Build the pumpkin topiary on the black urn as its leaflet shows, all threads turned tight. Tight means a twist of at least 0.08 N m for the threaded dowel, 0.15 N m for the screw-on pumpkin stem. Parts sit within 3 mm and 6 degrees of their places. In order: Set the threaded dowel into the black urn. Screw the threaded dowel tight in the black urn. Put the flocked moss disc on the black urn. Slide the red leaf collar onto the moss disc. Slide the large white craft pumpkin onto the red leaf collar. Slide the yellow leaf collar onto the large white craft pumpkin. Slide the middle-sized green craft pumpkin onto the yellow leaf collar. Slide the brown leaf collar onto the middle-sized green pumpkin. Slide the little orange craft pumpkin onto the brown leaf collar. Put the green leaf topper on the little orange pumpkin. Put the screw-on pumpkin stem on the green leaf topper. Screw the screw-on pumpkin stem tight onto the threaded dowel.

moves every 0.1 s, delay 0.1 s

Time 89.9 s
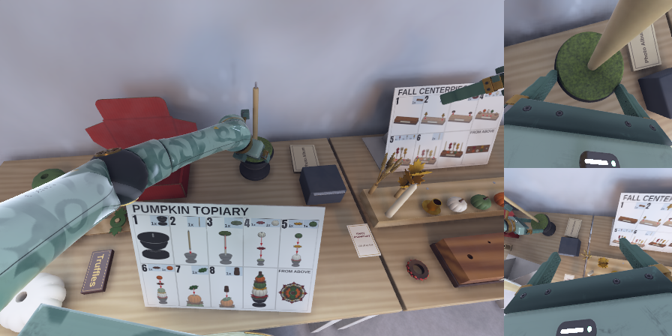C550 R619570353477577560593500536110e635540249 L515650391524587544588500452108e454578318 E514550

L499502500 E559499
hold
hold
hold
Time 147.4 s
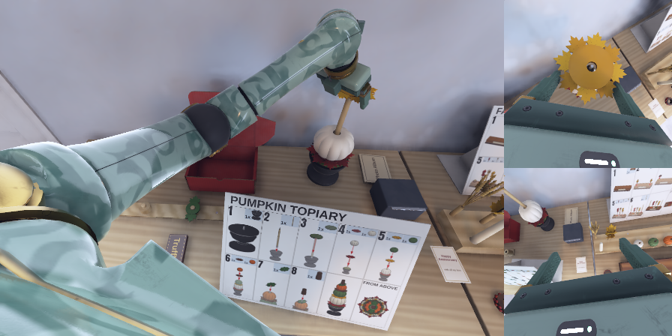C550 R651570307498577564600500503110e632540204 L565591388543582538566501425097e482570334 E533550

L499505500
L499505499
L500505499
L500503500e502504497
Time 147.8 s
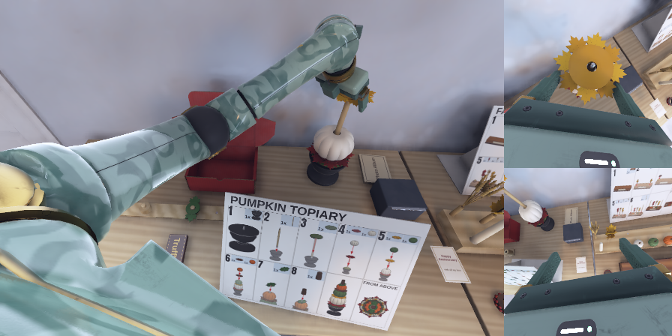C550 R651570307498577564600500503110e632540204 L565593388543582538566501425097e481571334 E533550

hold
hold
L500500499
hold
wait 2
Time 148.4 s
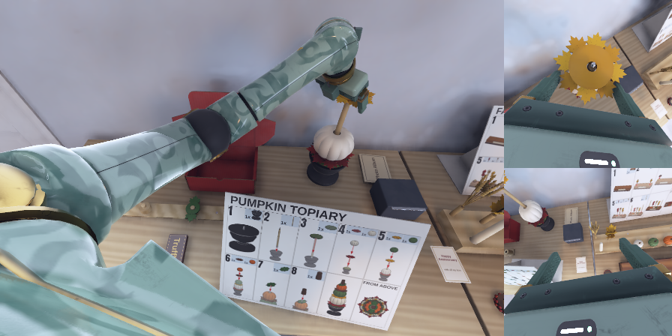C550 R651570307498577564600500503110e632540204 L565594388543582538566501425097e482572333 E533550

L499503499
L499508499
L500516500
L500524500
L500529500
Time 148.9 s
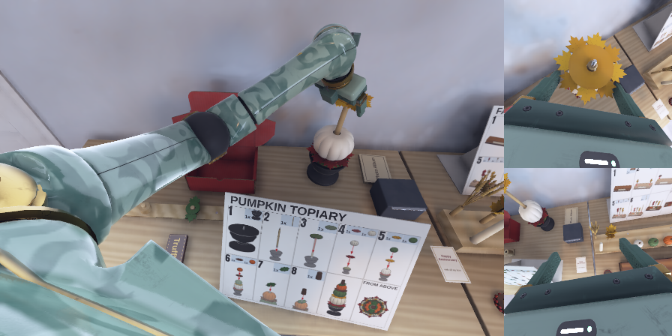C550 R651570307498577564600500503110e632540204 L565598388542582538566501425097e481574333 E533550

L499532500
L499533500
L499533500
L500532499
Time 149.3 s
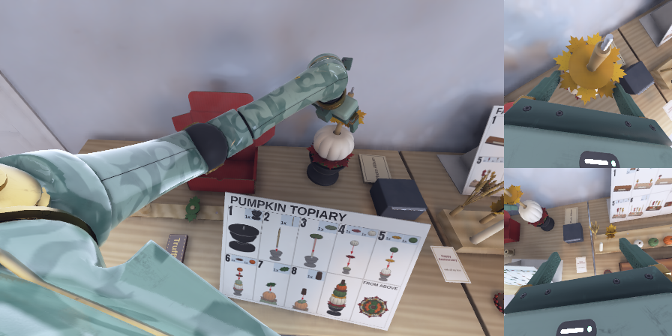C550 R651570307498577564600500503110e632540204 L565612388542582538566501425097e480578331 E533550

L500530499
L499522500
L499514500
L500509499
